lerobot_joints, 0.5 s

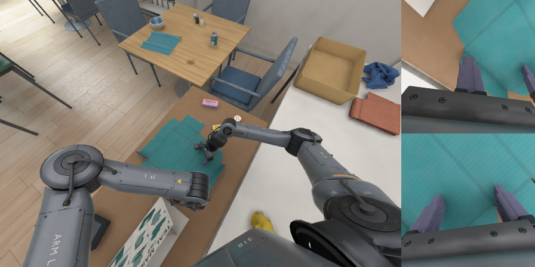R joints 36 42 -64 96 -60 -19 -145, 407 -118 20, 2 43 -90, 100 -5 0, 86. L joints 85 -3 -117 121 -69 -18 97, 217 -8 110, 1 0 -100, 91 -42 1, 0. Torso joints 478. Base. Camera 215 -25 809, 38 -18 -91, -42 -91 0
{"right_j1.pos": 36.2, "right_j2.pos": 41.8, "right_j3.pos": -64.0, "right_j4.pos": 96.3, "right_j5.pos": -60.0, "right_j6.pos": -18.7, "right_j7.pos": -145.0, "right_grip.pos": 91, "left_j1.pos": 85.5, "left_j2.pos": -2.8, "left_j3.pos": -117.2, "left_j4.pos": 121.3, "left_j5.pos": -68.8, "left_j6.pos": -17.9, "left_j7.pos": 97.0, "left_grip.pos": 0, "t1.pos": 478.4, "forward.pos": 0.0, "left.pos": 0.0, "turn_left.pos": 0.0}

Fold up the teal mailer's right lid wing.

{"right_j1.pos": 36.5, "right_j2.pos": 46.2, "right_j3.pos": -65.3, "right_j4.pos": 95.8, "right_j5.pos": -61.5, "right_j6.pos": -14.1, "right_j7.pos": -154.1, "right_grip.pos": 92, "left_j1.pos": 83.9, "left_j2.pos": -9.0, "left_j3.pos": -119.3, "left_j4.pos": 124.0, "left_j5.pos": -69.1, "left_j6.pos": -20.5, "left_j7.pos": 86.4, "left_grip.pos": 0, "t1.pos": 477.8, "forward.pos": 0.1, "left.pos": 0.0, "turn_left.pos": 0.0}
